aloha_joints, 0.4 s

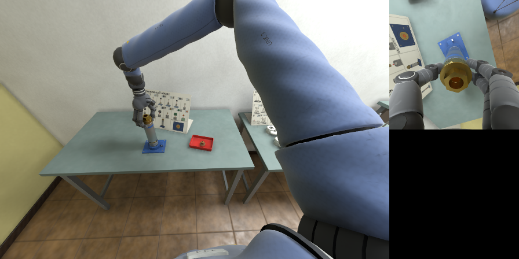R joints 119 7 -124 89 -60 29 35, 809 73 226, 0 0 -100, -73 68 1, 48, tips 0 -34 176, 15 36 178, -15 37 178. Torso joints 641. Base. Head -16 41. Camera 139 -26 704, 72 -21 -66, -28 -96 0
[2.077, 0.114, -2.156, 1.555, -1.052, 0.510, 0.605, 0.32, 0.000, -0.034, 0.176, 0.015, 0.036, 0.178, -0.015, 0.037, 0.178, 0.641, 0.000, 0.000, 0.000, -0.281, 0.716]

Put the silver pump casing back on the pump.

[2.004, 0.157, -2.031, 1.549, -1.185, 0.430, 1.371, 0.22, 0.000, -0.003, 0.164, 0.015, 0.009, 0.169, -0.015, 0.009, 0.170, 0.641, 0.000, 0.000, 0.000, -0.278, 0.717]
